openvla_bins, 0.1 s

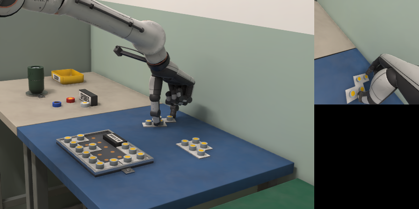R 26 34 1350, -3 95 30, 58 -22 79, 42, tips 22 22 177, 22 109 178, 9 62 98, -14 57 87, -30 57 79. Base. Camera 449, 4 -96 -29

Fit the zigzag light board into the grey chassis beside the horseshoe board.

128 124 126 128 128 128 52 128 128 128 128 128 128 128 128 127 128 128 127 128 128 127 128 128 128
